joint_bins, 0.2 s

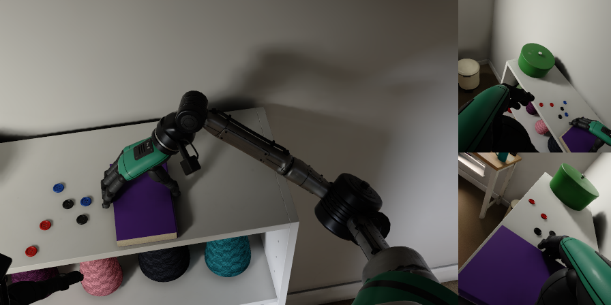R joints 62 44 -32 82 78 -84 -21, 578 -244 16, -5 6 -100, 71 70 1, 96, tips 15 -19 120, 21 115 119, 4 107 125, -12 110 120, -28 106 101. L joints 91 42 -41 109 78 -91 107, 480 69 287, 13 -81 -57, -89 -35 29, 96, tips 15 12 123, 21 -106 124, 4 -106 125, -13 -107 122, -28 -104 102. Torso joints 296. Camera 33 301 1104, 34 -52 -78, -83 -56 1

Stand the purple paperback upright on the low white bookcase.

128 128 128 128 128 128 128 255 128 132 129 128 124 130 128 129 128 128 127 128 128 129 128 128 128 128 128 128 128 128 255 128 128 128 128 128 128 128 128 128 128 128 128 128 128 128 128
